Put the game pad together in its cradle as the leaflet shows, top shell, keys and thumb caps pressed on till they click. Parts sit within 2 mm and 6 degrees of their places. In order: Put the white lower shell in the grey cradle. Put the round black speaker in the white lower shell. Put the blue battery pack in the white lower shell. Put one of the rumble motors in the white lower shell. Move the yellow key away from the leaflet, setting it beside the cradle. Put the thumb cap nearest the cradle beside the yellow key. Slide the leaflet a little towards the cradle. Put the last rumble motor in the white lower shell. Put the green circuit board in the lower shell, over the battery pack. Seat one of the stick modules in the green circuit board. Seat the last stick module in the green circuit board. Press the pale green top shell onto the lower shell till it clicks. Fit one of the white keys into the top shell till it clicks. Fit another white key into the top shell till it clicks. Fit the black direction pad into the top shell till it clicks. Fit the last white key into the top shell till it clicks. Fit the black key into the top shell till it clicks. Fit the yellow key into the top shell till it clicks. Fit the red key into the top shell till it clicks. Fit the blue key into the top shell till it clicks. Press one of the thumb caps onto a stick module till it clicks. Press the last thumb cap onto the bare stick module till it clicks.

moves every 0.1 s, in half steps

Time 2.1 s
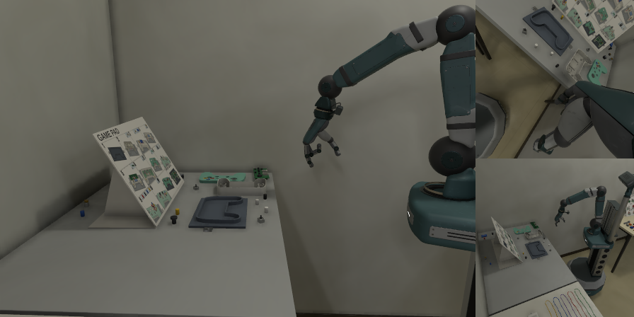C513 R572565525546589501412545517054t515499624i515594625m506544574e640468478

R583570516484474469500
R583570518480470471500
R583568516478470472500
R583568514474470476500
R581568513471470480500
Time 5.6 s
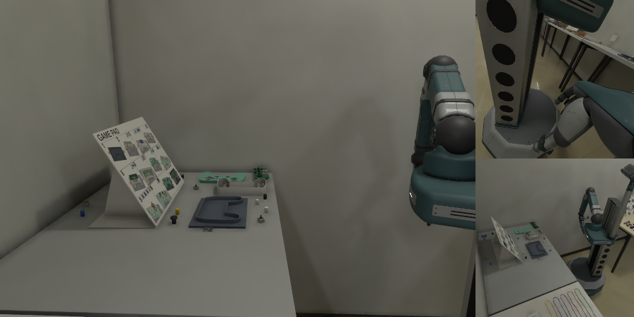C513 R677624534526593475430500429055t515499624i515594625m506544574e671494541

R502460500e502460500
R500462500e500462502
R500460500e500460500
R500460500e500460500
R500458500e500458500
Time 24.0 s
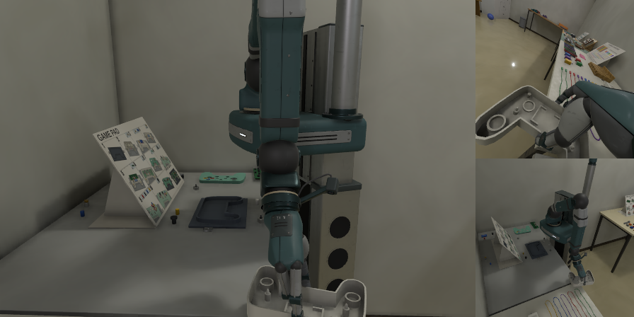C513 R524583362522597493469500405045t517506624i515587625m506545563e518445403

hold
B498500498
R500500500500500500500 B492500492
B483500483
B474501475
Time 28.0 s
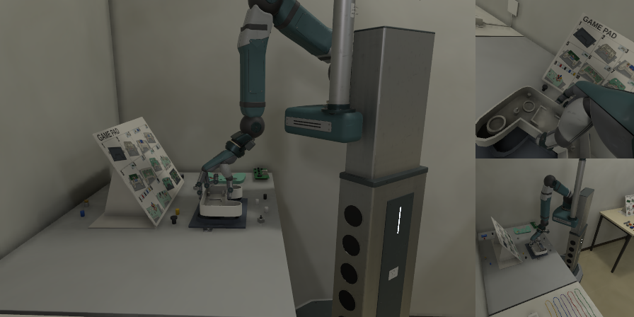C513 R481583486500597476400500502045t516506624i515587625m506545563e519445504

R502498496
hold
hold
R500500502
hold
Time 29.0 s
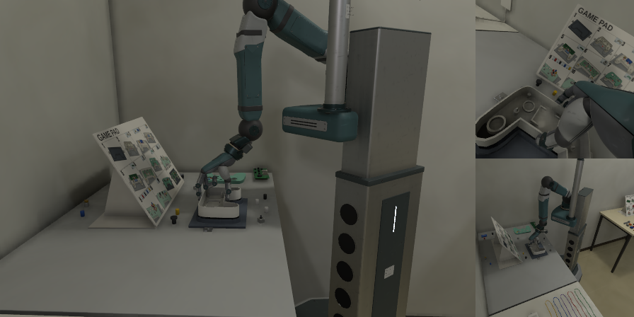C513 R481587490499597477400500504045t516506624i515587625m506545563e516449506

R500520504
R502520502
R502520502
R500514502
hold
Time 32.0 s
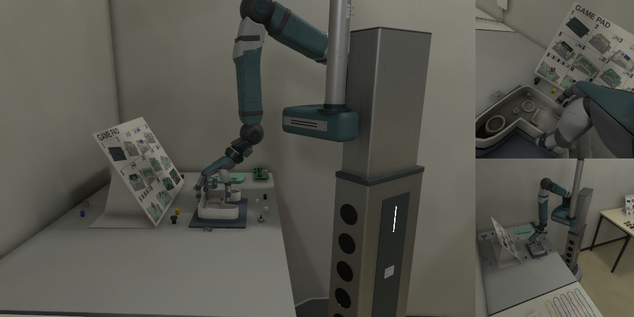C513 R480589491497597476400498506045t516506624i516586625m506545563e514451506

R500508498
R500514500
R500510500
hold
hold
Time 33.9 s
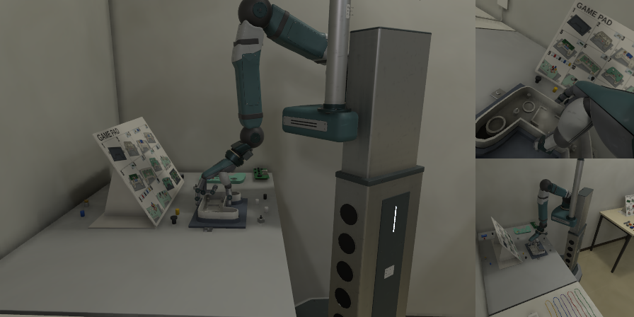C513 R480591491496597475400498506054t515500624i515594625m506544574e513453506

R495456516500504498500t500507500i500493500
R487456547498516494500t500513500i500487500
R479468581499526490500t500513500i500487500
R475482599499528490500t500512500i500487500
R477492605501528490500t500511500i500488500
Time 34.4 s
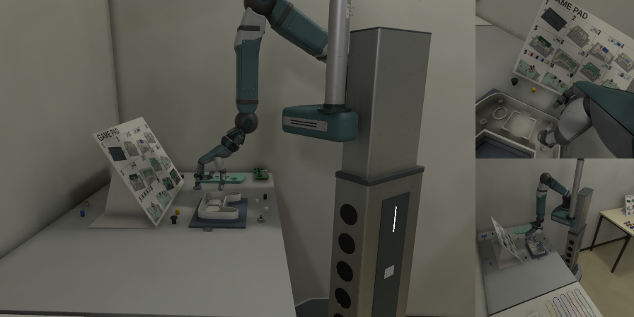C513 R476582505498597475403504522033t515514624i515579625m506544574e517444517

R479498607503526492500t500509500i500493500
R479500611504522496500t500507500i500495500
R477502611506518498500t500500499i500497500
R477504609508516499500t500508498i501488497m500500498
R473504606510512501500t500502500i500497500m500500501
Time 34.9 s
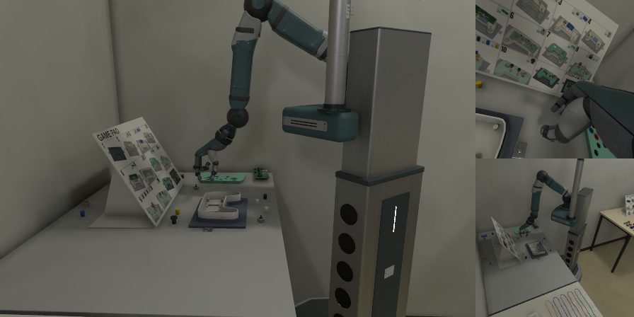C513 R470582533497598479409507541018t515523624i516568625m506544574e517444534

R469504606512508501500t501512498i501490498m500500498
R461502604514502501500t500500501i500502501m500500501
R455502599516498501500t499497501i499505501
R450500593516496501500
R444500591516492499500
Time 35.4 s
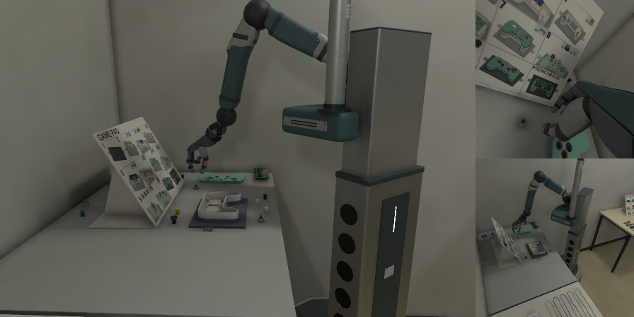C513 R459583559497600491410501543015t515525624i515568625m506544574e517448546

R436496586518490497500t500499500
R431496580516488497500
R425496573516486497500
R421496569516484497500
R418500563514484495500
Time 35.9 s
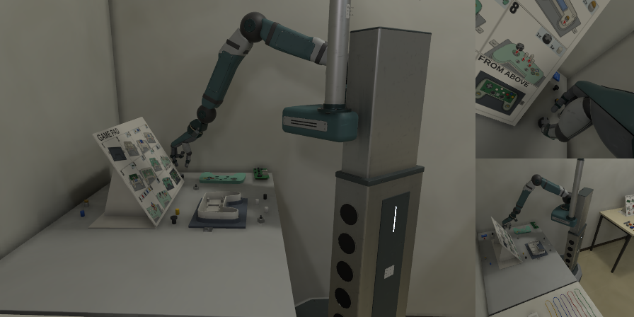C513 R439583581501600505405499531017t515525624i515569625m506544574e514458554

R420504557512486495500
R437510544508490497500
R458516527506494498500
R481512513504496500500
R494504504
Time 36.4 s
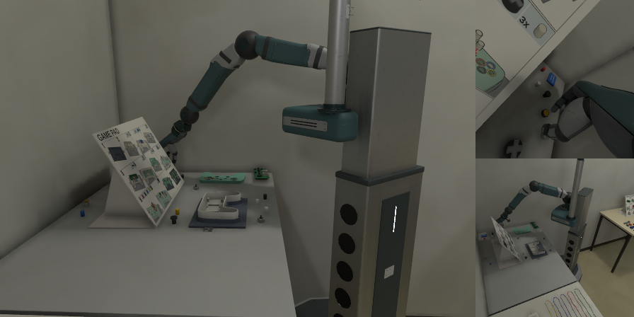C513 R425585591504599513403501523017t515525624i515569625m506544574e510471557

hold
hold
B501500500
B509500503
B521500508
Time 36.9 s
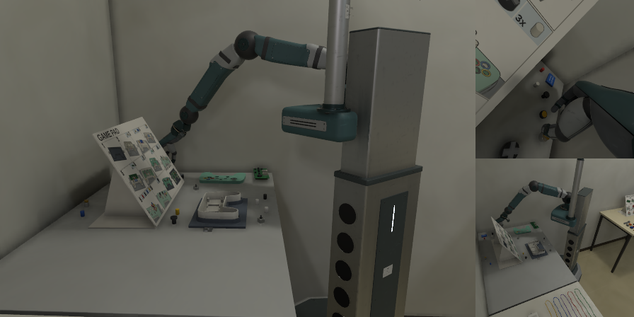C513 R423585592503599513402500522017t515525624i515569625m506544574e509471558

B527500512
B522500510
hold
hold
hold
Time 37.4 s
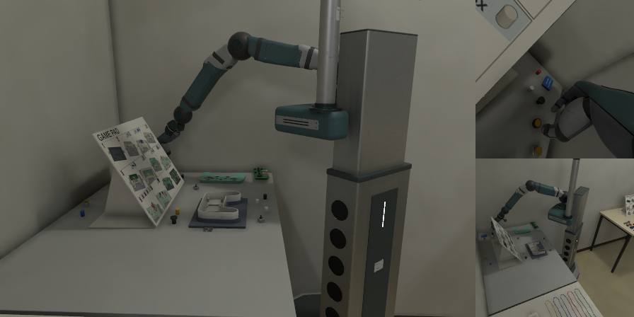C513 R417585594503599513402500520017t515525624i515569625m506544574e503471563

hold
R500502502
hold
hold
hold
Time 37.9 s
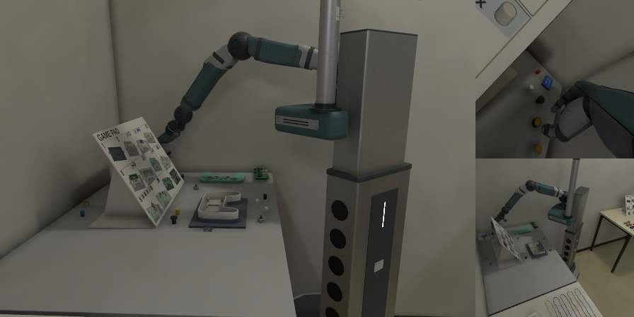C513 R418585595503599513402500520017t515525624i515569625m506544574e504471563

R500518500
R502532500
R502538502
R500534502
R500528500
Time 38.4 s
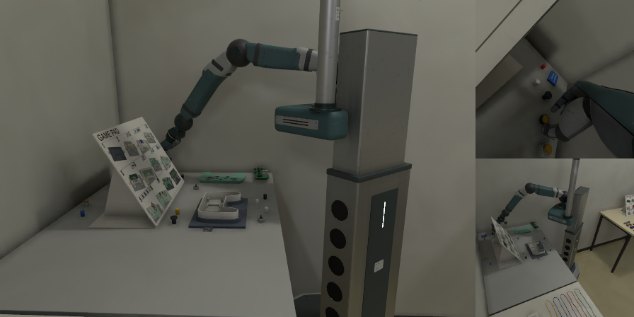C513 R418593595503599513402501520017t515525624i515569625m506544574e502476563

R500524500
R500514500
hold
hold
Rt500505500i500495500
hold
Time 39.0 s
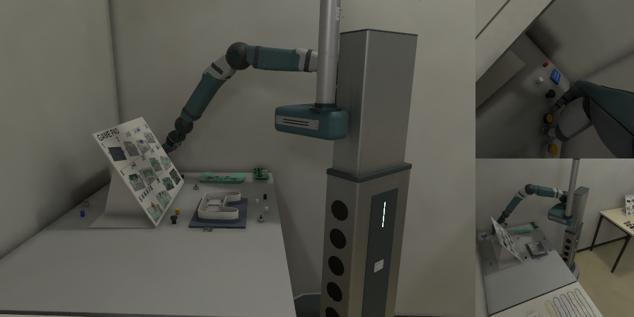C513 R418596595503599513402500520016t515525624i515569626m506544574e502479563

Ri500494500
Rt500504500i501494500
Ri501494500
Rt500503500i501493499
Rt500499500i500497499
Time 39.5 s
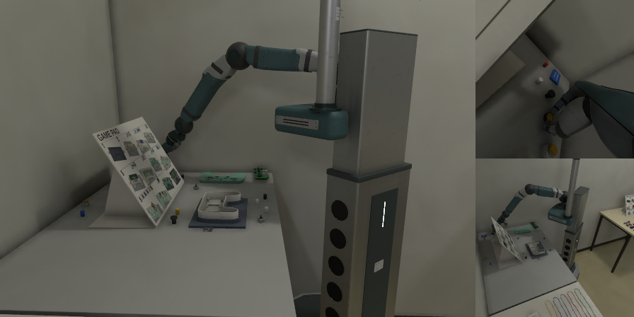C513 R418596595503599513402500520007t515531624i515562626m506544574e502479563

Rt500504499i500494498
Rt501509497i501491497m500500497
Rt501511497i502490497
Rm500500497
Rm500500497
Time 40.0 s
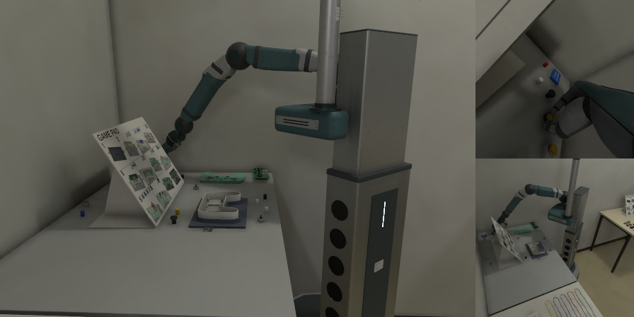C513 R418596595503599513402500520006t515532624i516561625m506544571e502479563

Ri501490497m500500497
Rm500500497
hold
R502498500m500500497
R502476500
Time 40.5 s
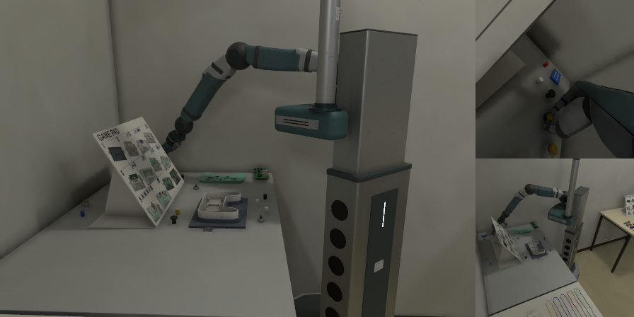C513 R418596595503599513402500520006t515531624i515561625m507544567e502479563

R506450496
R532438478504494502500m500500497
R559438460508490505500
R574452447510486505500
R580470441510486503500
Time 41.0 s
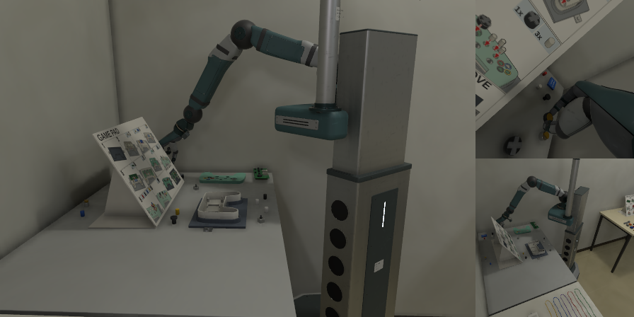C513 R426583589499599517401497515006t515531624i515561625m507544564e507459560

R582486435508484503500
R581494429508484503500
R577500425506484500500
R573504421506482500500
R568508416504480500500
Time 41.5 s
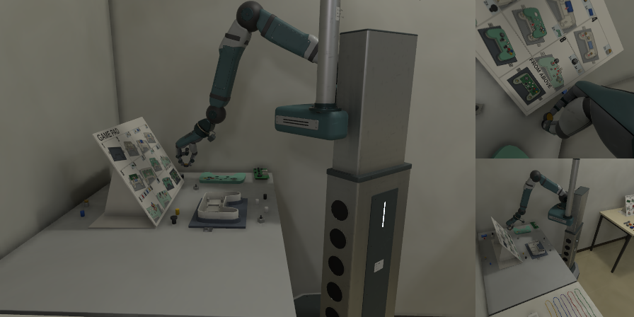C513 R450580569493597525400493498006t515531624i515561625m507544563e511447552

R562510412504480498500
R554510407502478498500
R546508403500478498500
R541508398500476496500
R537506396500474496500
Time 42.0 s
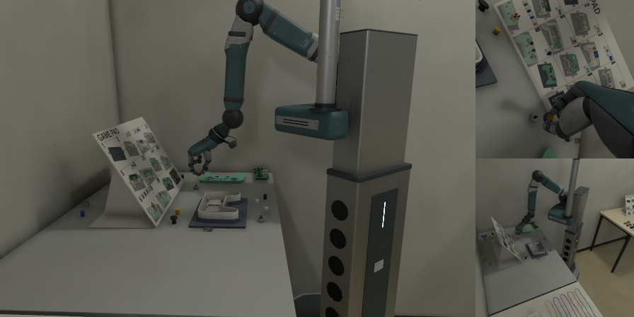C513 R463582547489596526402494480006t515531624i515561625m507544563e511445539

R531502394500472496500
R527500394500472496500
R525498391500472496500
R523496391502470498500
R523494391502468498500
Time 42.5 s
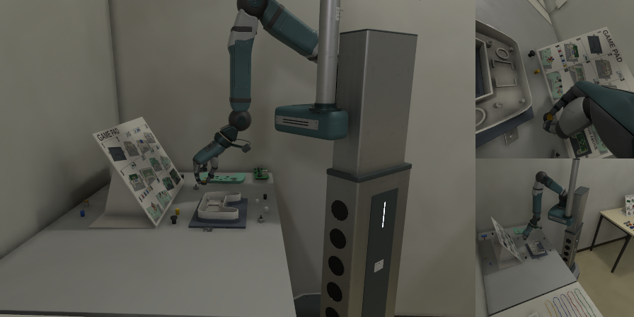C513 R471582516485596524412498452006t515531624i515561625m507544563e512443522

R521492391502468498500
R521494389502468500500
R523496389502468500500
R523502391502468500500
R523510399502470502500
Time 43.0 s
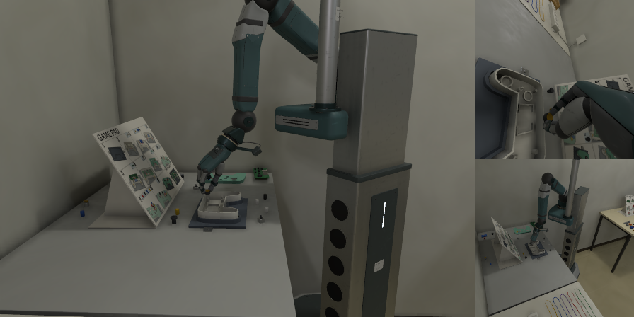C513 R476581489478595522430501429006t515531624i515561625m507544563e518442506

R519522423502478502500
R513528453500488502500
R506520476
R503508492500498500500
hold
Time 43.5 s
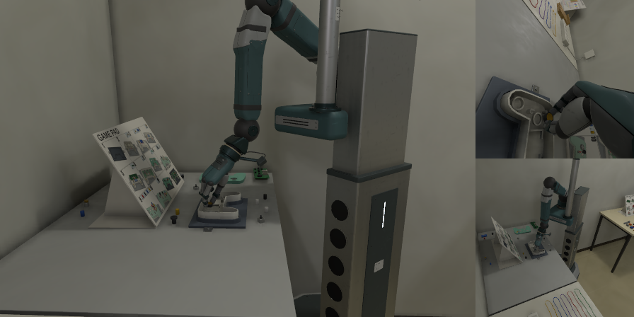C513 R479586477475595520439500421006t515531624i515561625m507544563e518447498

R502500498
hold
hold
R500512500498502500500
R498524502
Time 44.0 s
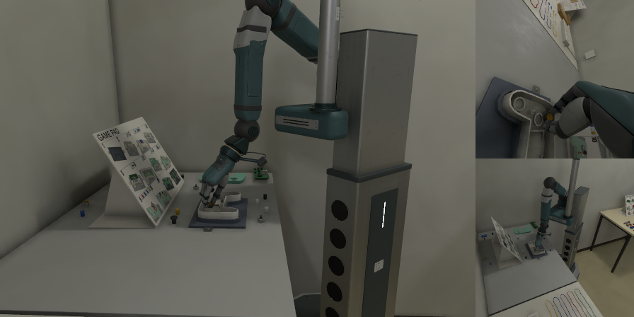C513 R479587477475595520439500421006t515531624i515561625m507544563e517448498

R498526502
R500522500
R502514500
R500508500
R500504498
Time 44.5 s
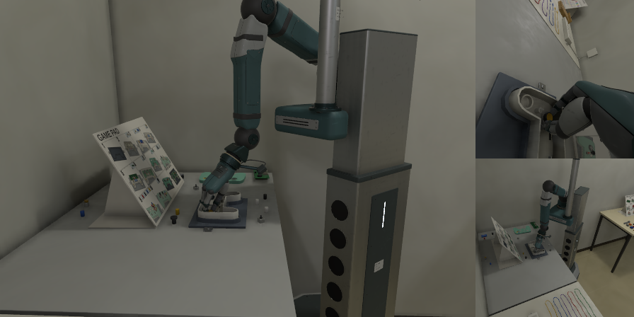C513 R479592477475595520438500421006t515531624i515561625m507544563e515453496

R502502498
R502502500
R500504500
hold
Rt502511497i502491498m500501499
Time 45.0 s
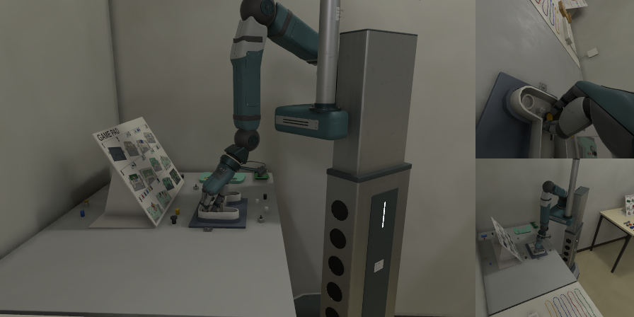C513 R479593477475595519438500421006t515531624i516560625m507544563e514454496

hold
hold
Rt501508498i500493498
Rt500503499i500498499
Rt500499500i500501500
